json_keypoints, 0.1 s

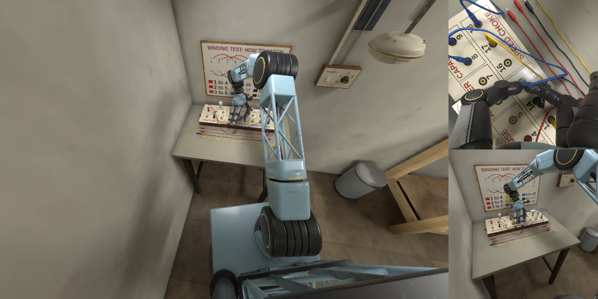R 794 -41 64, -38 -23 -90, -57 82 3, 3, tips 0 -14 158, 30 125 156, 0 12 161, -30 123 159. Base. Camera 13 195 787, 58 -7 -81, -12 -99 0
{"arm": {"points": [839.5, -13.3, 171.6, 800.5, -50.0, 63.6, 787.5, -31.3, 64.3], "thumb": [0.0, -14.2, 158.1], "index": [30.3, 124.7, 156.4], "middle": [0.0, 12.0, 161.0], "ring": [-30.3, 122.8, 158.7]}, "base": [0.0, 0.0, 0.000]}

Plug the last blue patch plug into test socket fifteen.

{"arm": {"points": [839.4, -13.2, 168.5, 799.8, -48.8, 60.5, 788.5, -32.4, 61.1], "thumb": [0.0, -0.3, 149.5], "middle": [0.0, -10.1, 145.7], "ring": [-30.3, 124.4, 157.7]}}
